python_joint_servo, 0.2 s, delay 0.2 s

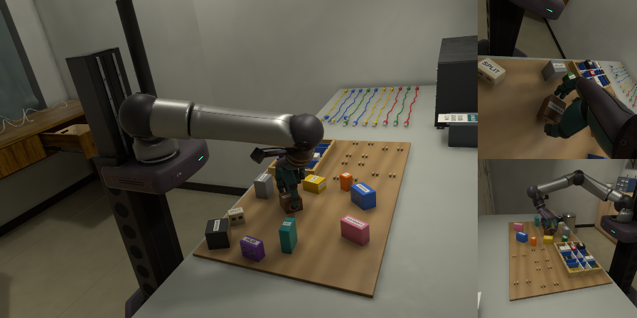R joints 46 70 69 73 -31 93 -115, 525 -48 827, 0 0 -100, -66 75 0, 64, tips 15 7 124, 24 86 126, 6 86 126, -10 40 66, -21 39 60. Torso joints 578. Base. Camera 861 -785 1300, -49 77 -40, 87 47 -17
arm.servo_j([0.808, 1.227, 1.210, 1.266, -0.533, 1.615, -2.003])
arm.gripper.move(0.064)
arm.move_thumb(0.015, 0.007, 0.124)
arm.move_index(0.024, 0.086, 0.126)
arm.move_middle(0.006, 0.086, 0.126)
arm.move_ring(-0.010, 0.040, 0.066)
arm.move_little(-0.021, 0.039, 0.060)
torso.move(0.578)
base.move(0.000, 0.000, 0.000)

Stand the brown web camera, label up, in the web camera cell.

arm.servo_j([0.809, 1.227, 1.210, 1.267, -0.533, 1.614, -2.003])
arm.gripper.move(0.034)
arm.move_thumb(0.017, 0.019, 0.124)
arm.move_index(0.021, 0.077, 0.126)
arm.move_middle(0.003, 0.079, 0.126)
